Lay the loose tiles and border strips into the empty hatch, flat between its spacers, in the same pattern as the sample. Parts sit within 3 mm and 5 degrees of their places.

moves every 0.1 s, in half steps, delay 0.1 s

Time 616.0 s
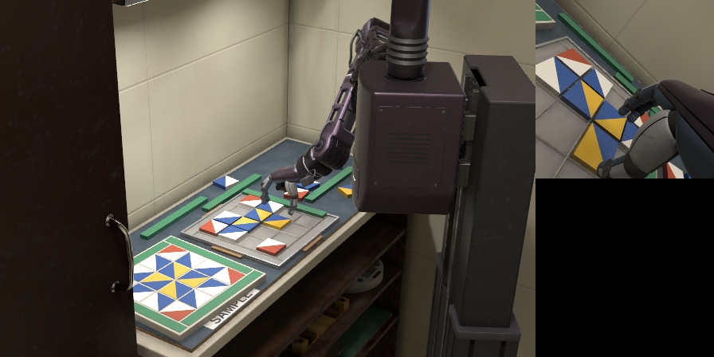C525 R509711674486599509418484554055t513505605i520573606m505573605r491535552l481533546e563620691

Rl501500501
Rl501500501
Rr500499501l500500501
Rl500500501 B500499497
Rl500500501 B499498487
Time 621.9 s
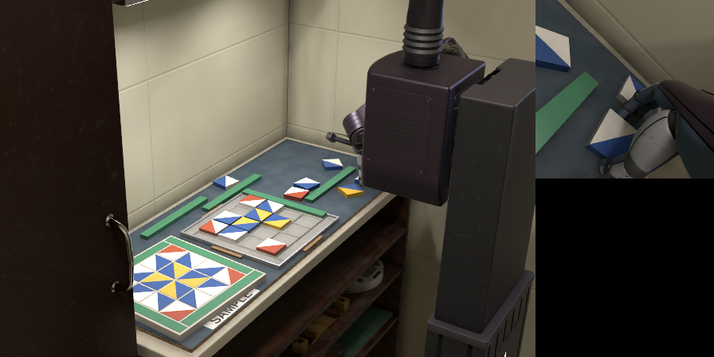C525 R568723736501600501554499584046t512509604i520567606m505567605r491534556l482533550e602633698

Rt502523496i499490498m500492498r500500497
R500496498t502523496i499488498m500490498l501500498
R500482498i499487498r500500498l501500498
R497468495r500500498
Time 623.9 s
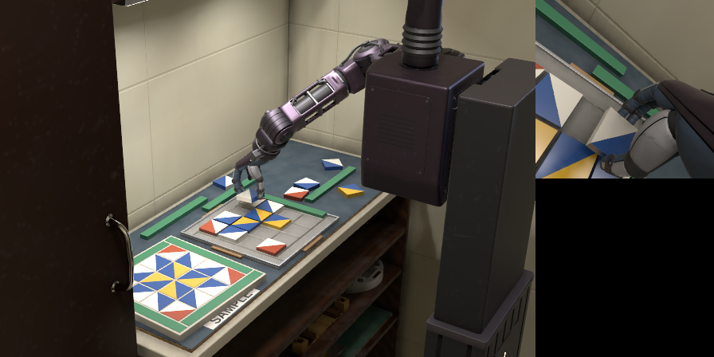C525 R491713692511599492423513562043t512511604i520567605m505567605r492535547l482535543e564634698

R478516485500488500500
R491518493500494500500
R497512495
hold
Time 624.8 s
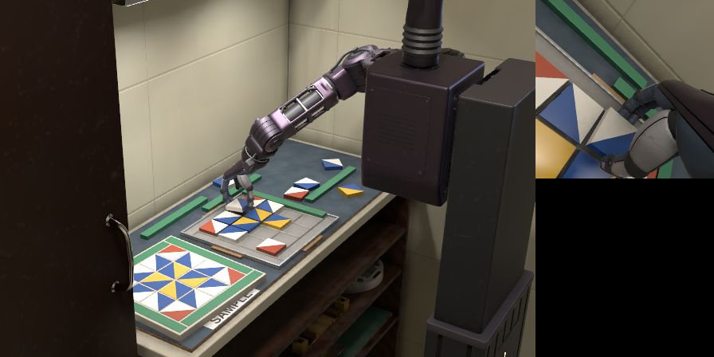C525 R486718689511599493418513555043t512511604i520567605m505567605r492535547l482535543e558637695

R500510498
R500506498
Rt502517498i499490499m499492499
R498502498t501506500i500497500m500497500
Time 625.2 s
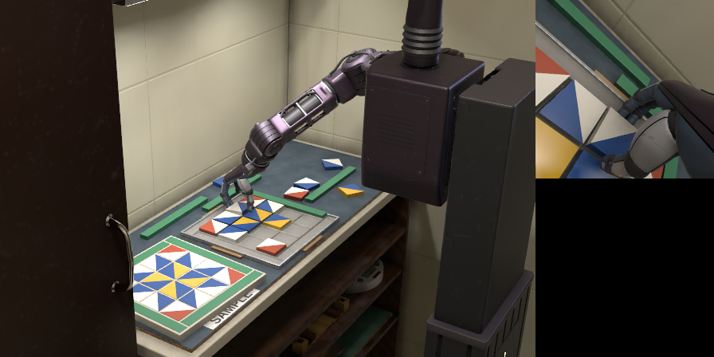C525 R486720689511599494418513556043t512511604i520566605m505567605r492535547l482535543e557638694

Rt500499500i500501500m500501500
R500502498t500497500i500503500m500503500
Rt500496500i500505500m500505500
hold
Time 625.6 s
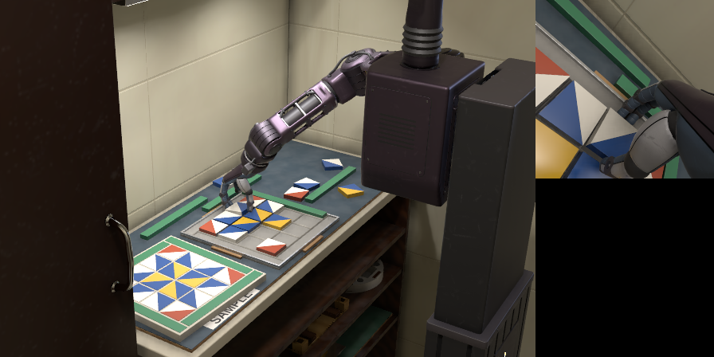C525 R486720689511599493418513556047t512509605i520569606m505569605r492535547l482535543e557638694

Rm500502500
Rt501498500
R500498498t501496500i500502500m500501500r500500501l500500501
R500484498r500499504l501497503
R504468501i499501500r500499503l500499503
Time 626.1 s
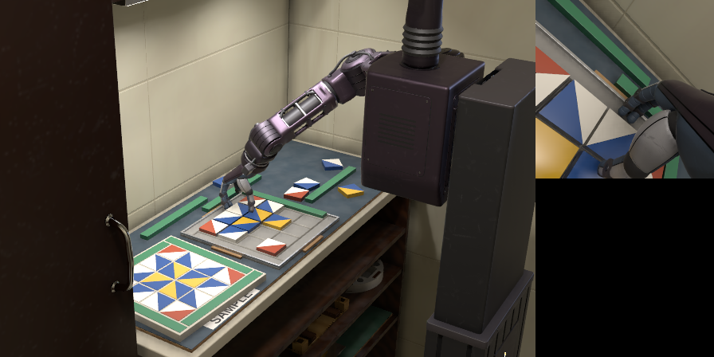C525 R486720689512599493418513556055t513505605i521573606m505572605r492535548l482535543e557638694

R518460517502506502500t500501500r500499505l501498503
R535462538502514502500l500500504e539472520
R561476568502524502500r500499504e561476523
R581488593503532505500r500500502l500500503e577482524
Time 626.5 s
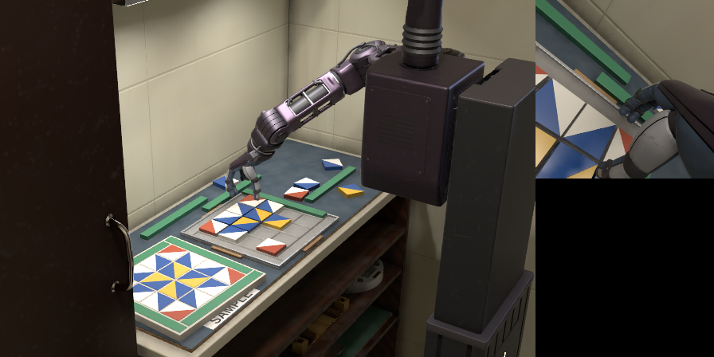C525 R491713695510599494422512561056t513505605i520573606m505573605r492534553l482533548e562634697

R594498605503536505500r500500502
R593498607503538505500
R593498607505538505500
R592498605506538503500
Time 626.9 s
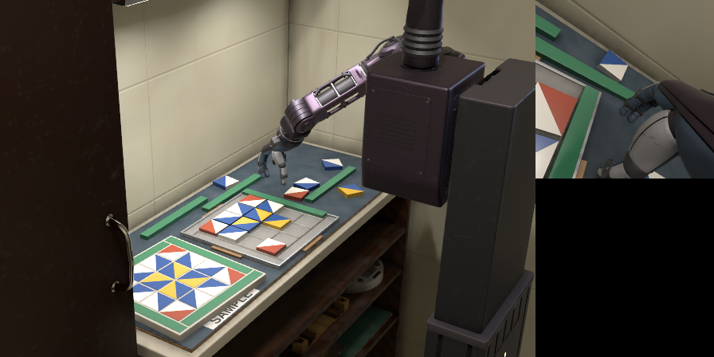C525 R509712716505600494439508579055t513505605i520573606m505573605r492534556l482533550e578632700

R594500605506538503500e557490500
R592500605506538503500e547490499
R591498607508536503500e539494498
R592500605508536503500e533500497
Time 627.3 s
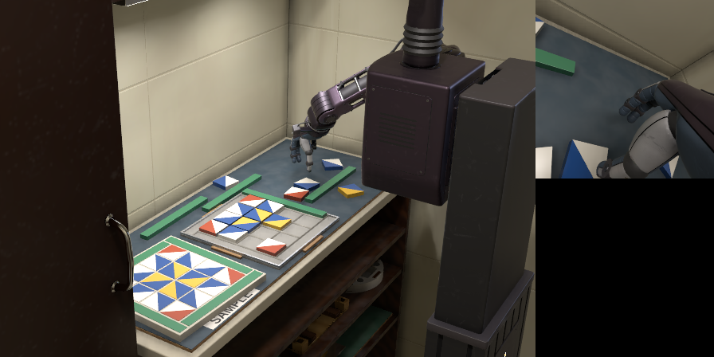C525 R528713737501600497462504592055t513505605i520573606m505573605r492534556l482533550e590630701

R581502593506534501500e514500498
R569508579506528501500
R548512556506520501500
R531518535504512501500
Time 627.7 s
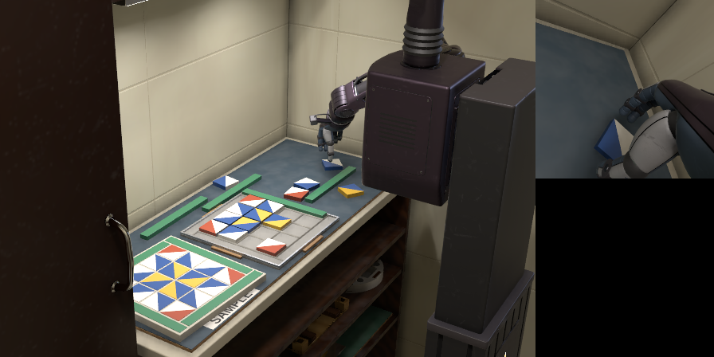C525 R544714756500600500482500598055t513505605i520573606m505573605r492534556l482533550e594631700

R516524516502508500500
R507528507
R502520500
R500508500
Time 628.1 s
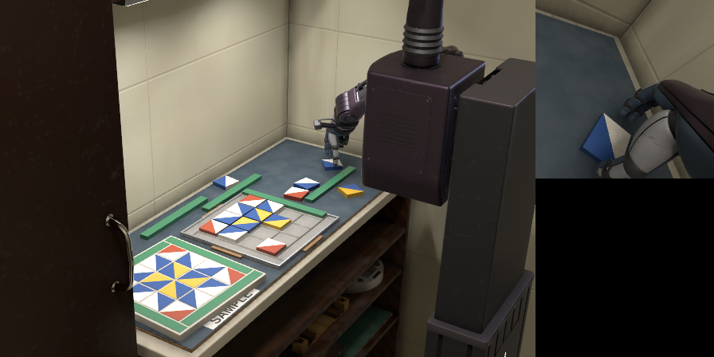C525 R547719759499600501487499599055t513505605i520573606m505573605r492534556l482533550e592634700

hold
hold
R501498496
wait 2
R500510498
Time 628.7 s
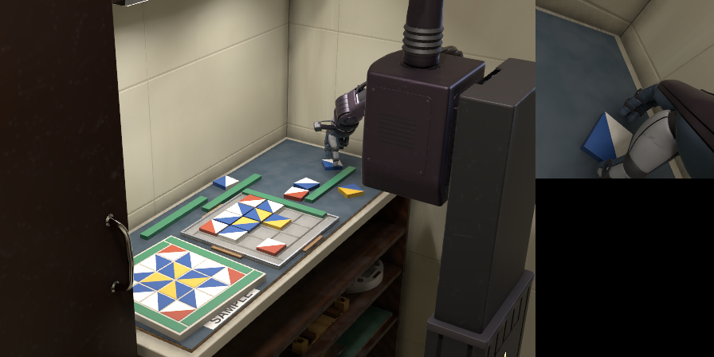C525 R547720759499600501487499599055t513505605i520573606m505573605r492534556l482533550e591635700

R500520498
R498518498
R498508498t500505500i500495500m500495500
Ri500491500
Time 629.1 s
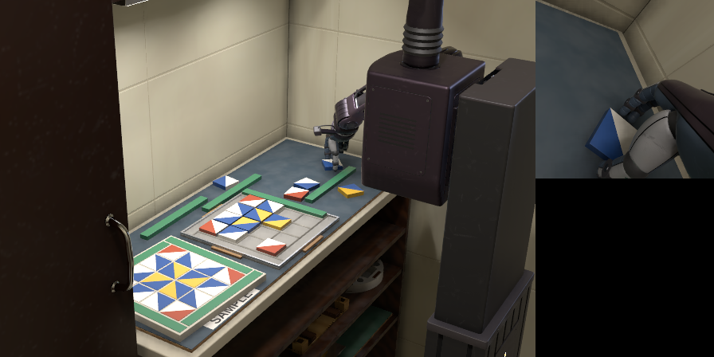C525 R547723760499600501487499599055t513505605i520573606m505573605r492534556l482533550e589637699

Ri500496500m500495500
Rt500504500i500495500m500495500
Ri500498500m500498500
Rt500512499i500494499m500495499r500500498l500500499
Rt501520497i499491499m500492498l500500498
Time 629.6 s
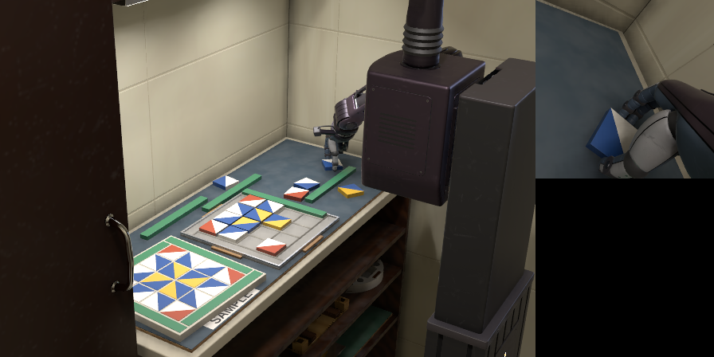C525 R547723760499600501487499599045t513509605i520567606m505567606r492534556l482533550e589637699

Rt501522496i499490498m500491497r500500497l501500498
R500496498t502522496i499488498m500489497l501500498
R500482498m499488497r500500498l501501498
R499466494500498498500t502522496r500500498l500500498
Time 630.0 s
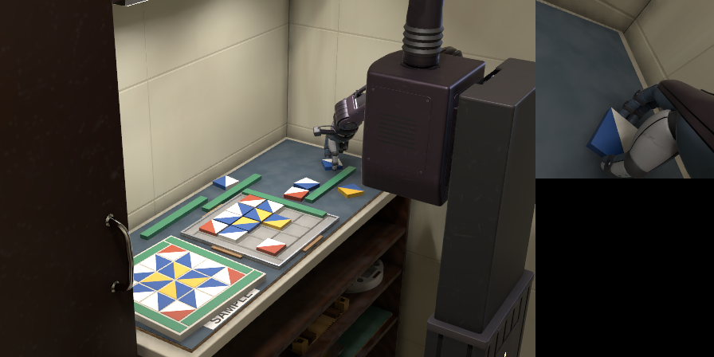C525 R547723760499600501487499599043t513511605i520566605m506566605r492534553l483533547e589637699

R492460473502492498500r500500498l500500498
R480462446504484501500
R465466408506472503500r500500498l500500498
R453470380506460503500
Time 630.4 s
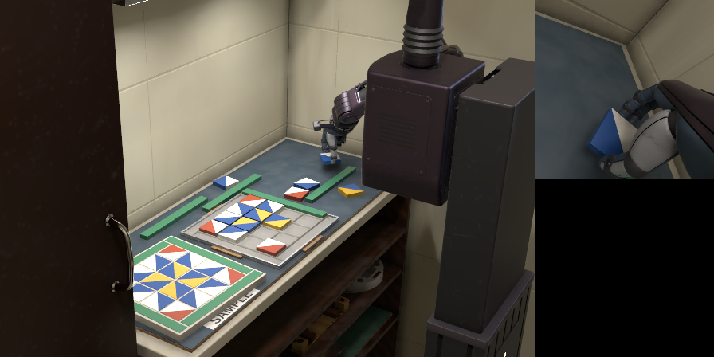C525 R544715753500600503480497598043t513511605i520566605m505566605r492534551l482533545e595633700

R448482363506456503500e529490496
R446494361506454503500r500501498l500501499e508496499
R444500360506454503500
R444502360506454503500
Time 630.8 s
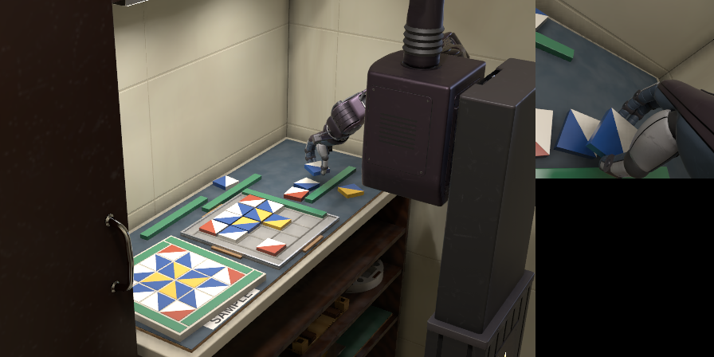C525 R533712727496600508451491587043t513511605i520566605m505566605r492534548l482534544e601630699

R446502361505456505500
R447502365503456507500t501523495r499501499l500501499
R451502378503460505500e465522501
R459506397503466505500e462520500
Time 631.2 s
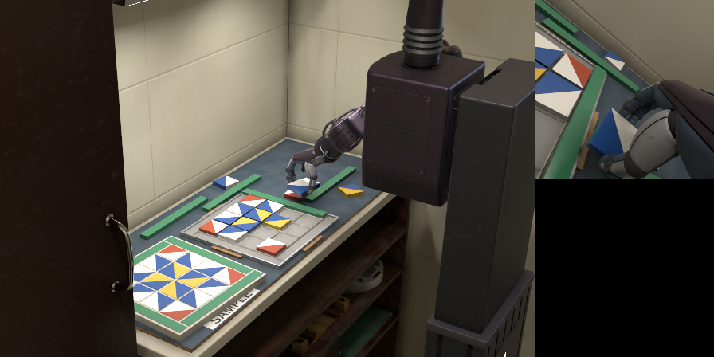C525 R522713700490599510428486568043t513511605i520566605m505566605r492535547l482535543e598634699

R471510425502476502500
R481514451500484502500
R490518474500492502500t500521496m500490498r500501500
R496520487500496502500
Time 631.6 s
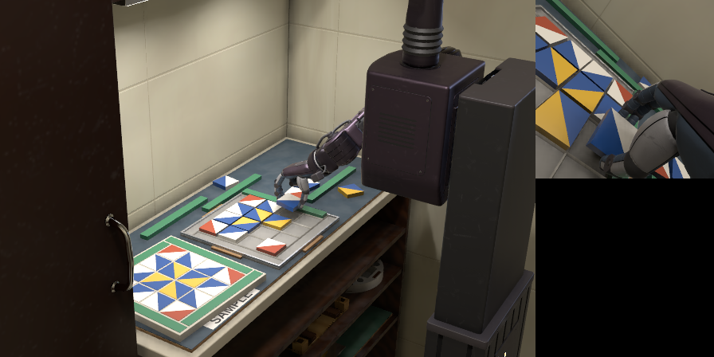C525 R516715686487599509418484556043t513511604i520566605m505566605r491535547l482535543e591638699

R499512494
R501504496t501520497i499489499
Rm500490498
Rt501519497i499490499
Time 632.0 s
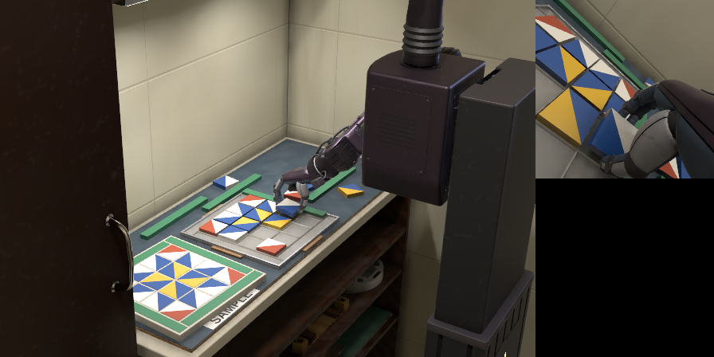C525 R516717685486599509418484555043t512511604i520566605m505566605r491536547l482535543e590640698

Rm500491498
R498502498
R498508500498502502500t502519497
R498512500m500492498
R500514500
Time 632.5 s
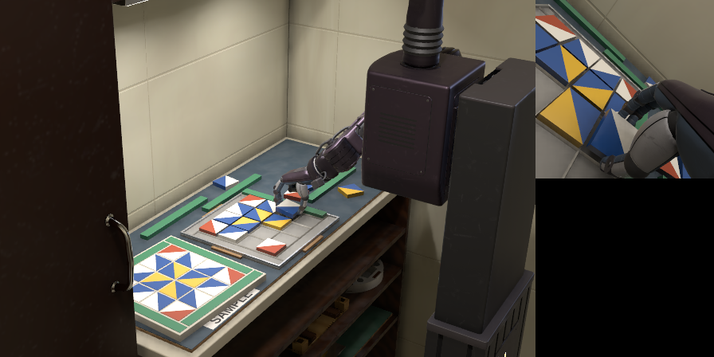C525 R516718685486599509418484555043t512510604i519566606m505566605r491536547l482535543e589641698

R500510498
hold
R501500496t501510499i500495499m500496499
Rt499500500i500499500m500499500
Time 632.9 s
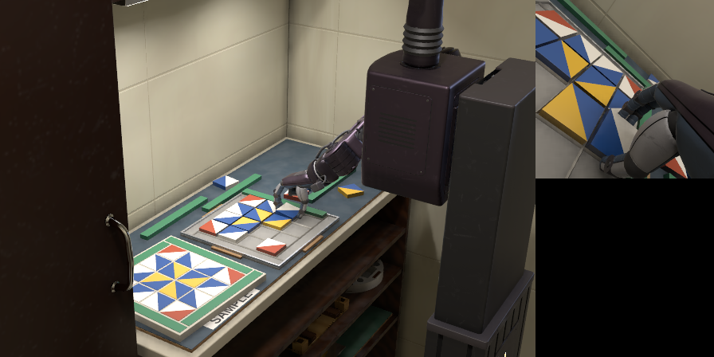C525 R516720685486599508419484556043t513510604i519566606m505566605r491536547l482535543e589642698

R500500498t500498500i500502500m500502500
Rt500496500i500504500m500504500
Rt500496500i500504500m500505500
R500500498i500503500
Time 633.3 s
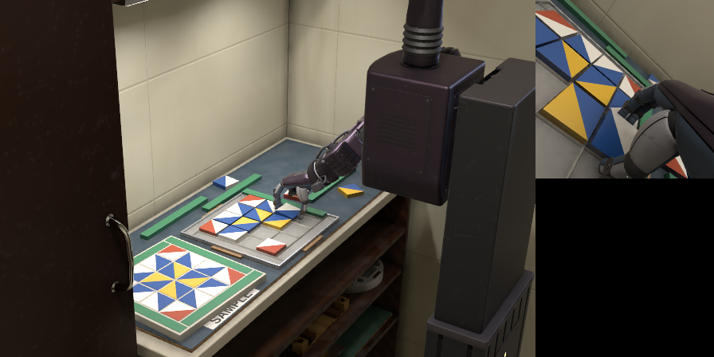C525 R516720685486599508419484556049t512507604i520569606m505569605r491536547l482535543e589642698

hold
Rm500503500
R498492500m500503500
R498476500
R505464507t500512500i500489500m500489500r500498508l501498508
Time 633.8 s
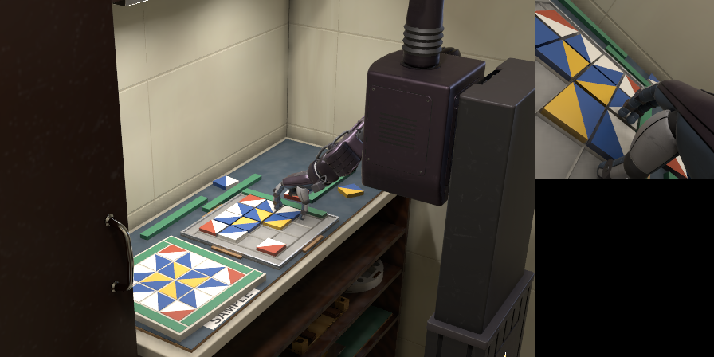C525 R516720685486599508419484556054t512505605i520571606m505572605r491536547l482535543e589642698

R517460523498500498500
R531470549499500496500t500512500i500494500r500498507
R547484576497500493500t500504500i500497500m500496500l500500502
R557494591495498491500t500499500m500499500e563456497
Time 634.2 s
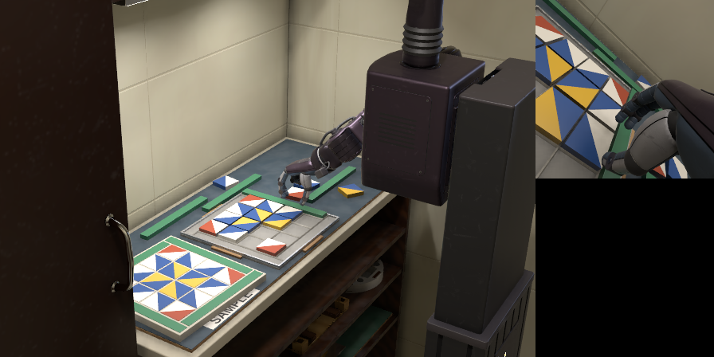C525 R519713690487599508418485556033t512516605i520561606m505562605r492534555l482533550e596636699

R560498598495498491500t501504499i500495499m500497499l500500499e553456496
R560498600495500491500t501500500i500499500m500499500l500499500e546468493
R560498598495500491500t500502500l500499500e535474493
R555502591497500492500m500501500l500500501e523482495
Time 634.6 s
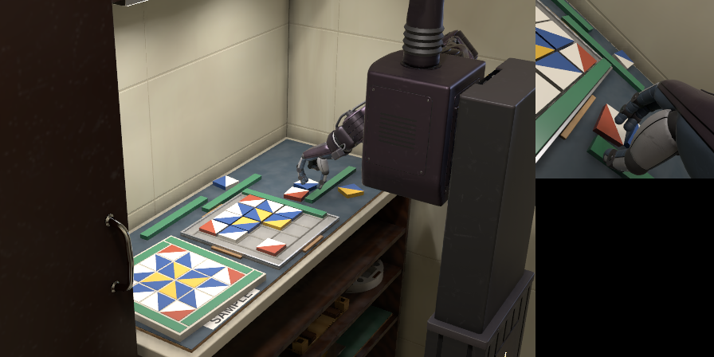C525 R532712709493600504417492555028t513518604i520558605m505559605r492534555l482533550e607628698

R549508580497500493500i500501500m500501500l500501500
R537514562497500493500
R524516542
R513520524
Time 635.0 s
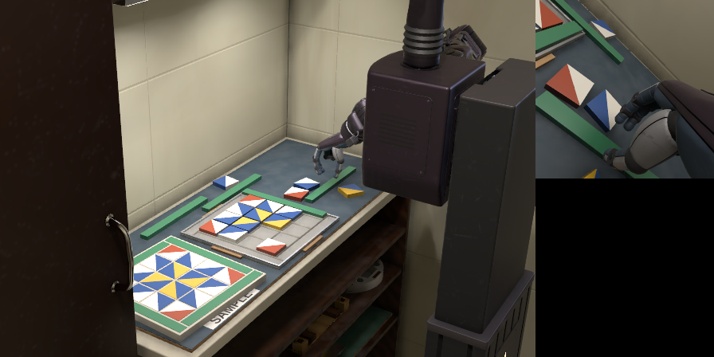C525 R542714726497600501417497555029t513518605i520560606m505560605r492533555l482533550e609625697

R508528511500500498500
R503524505
R502514500
hold
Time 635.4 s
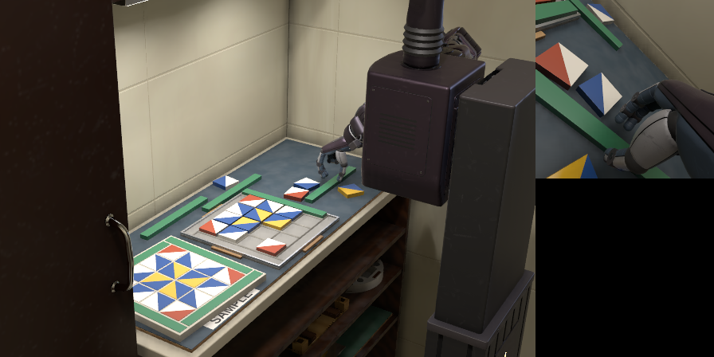C525 R545719729499600500417499555029t513518605i520560606m505560605r492533555l482533550e607627698

hold
hold
R496510497
R494520497500502500500
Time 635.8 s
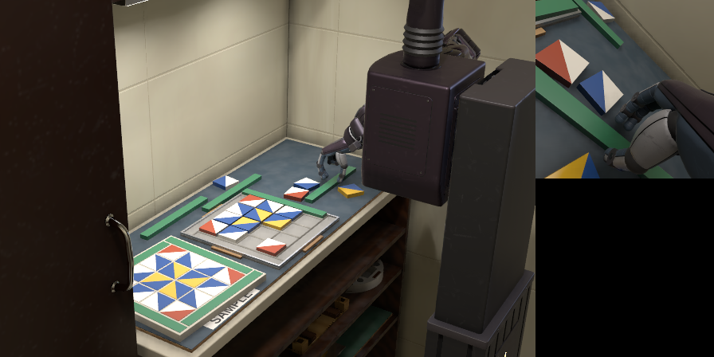C525 R545720730499600501417499555029t513518605i520560606m505560605r492533555l482533550e607628698

R496518497
R498508498t500505500i500494500m500495500
hold
Rt500505500i500494500m500495500
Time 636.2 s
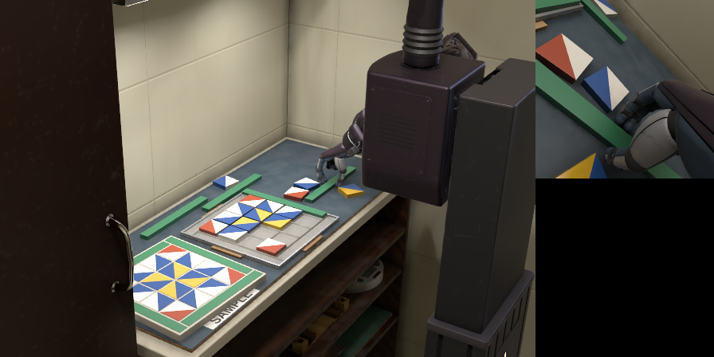C525 R544723729499600500417499556025t513520605i520558606m505558605r492533555l482533550e605630698

Rt500501500i500498500
Rt500505499i500497499m500499499
R500500498t501510497i499495498m500497498r500500498l500500498
R500498498t501514496i499494498m500495498l501500498
R500482498i499494498r500500497
R497466495500498500500i499492498m499494499l501500498
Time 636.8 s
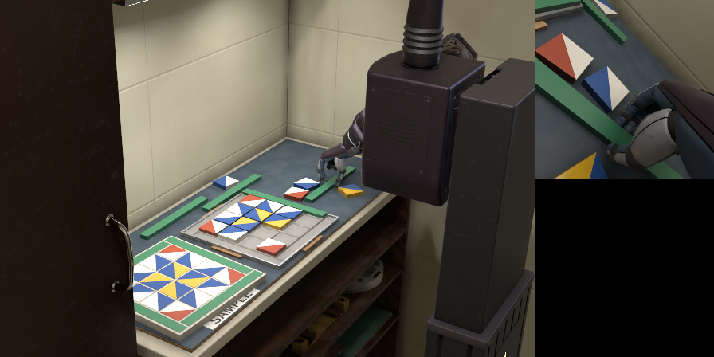C525 R544723729499600501417499556018t513524604i520554605m506555604r492533554l482533549e605630698

R485460478500490500500m499494498r500500498
R472462455500478500500r500500498l500500498
R450462426500462500500r500500498l500500498e502488500
R434460401500448500500e493490503
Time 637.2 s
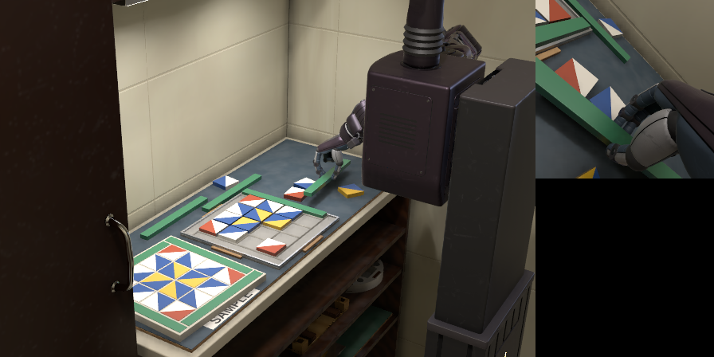C525 R540715724499600501412498547017t512524604i520554605m505554605r492533551l482533546e607626698

R426474388500440500500r500500498l500500498e473496508
R422488385500438500500e450500513
R422498385500438500500e431506514
R422500385500438500500r500501498l500501499e421506513
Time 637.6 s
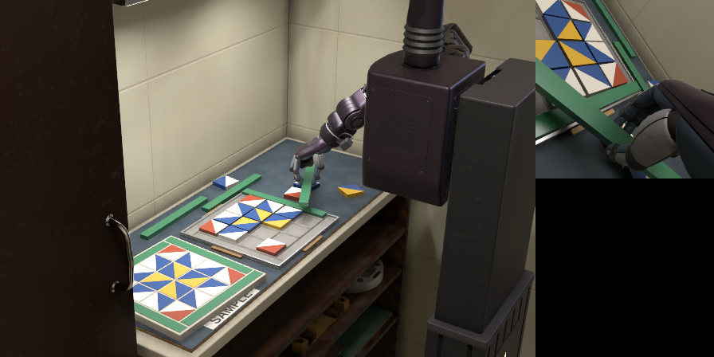C525 R525711703499600501400499508017t512524604i520554605m505554605r492533549l482533544e602625699

R422500385500440500500e416512508
R424500386500440500500e409514503
R424498386498440500500
R424498386500438500500
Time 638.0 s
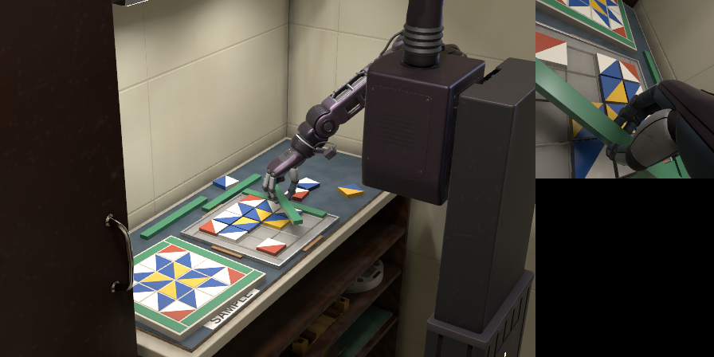C525 R509711680499600500406499467017t512524604i520554605m505554605r492534548l482534544e585627701

R424498388500438500500
R428500388500440500500r500501499l500501499
R436502400498448500500
R446506415500456502500
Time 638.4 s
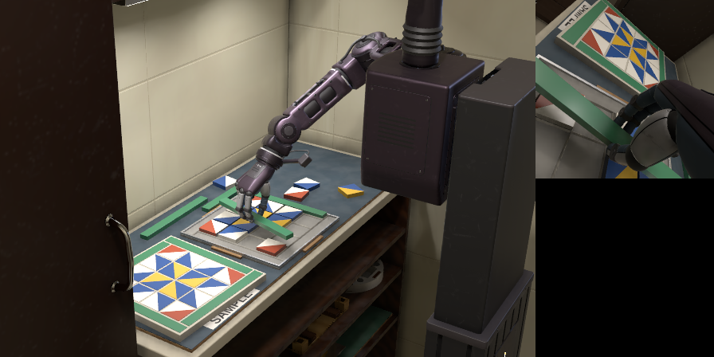C525 R494711659500600499428499431017t512524604i520554605m505554605r492535547l482535543e563630698

R461512438500468502500
R474516460500478502500r499501500
R487522478500488500500
R496526487500494500500e486518488
